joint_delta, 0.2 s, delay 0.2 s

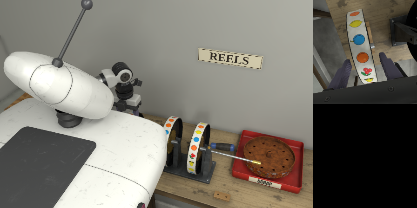R joints -79 102 74 121 72 97 -43, 618 109 202, 0 0 -100, -4 -100 0, 60. Torso joints 654. Base. Camera -238 -374 1009, 74 30 -60, 34 -94 -6

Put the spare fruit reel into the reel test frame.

R500500500500500500499440 B500500500
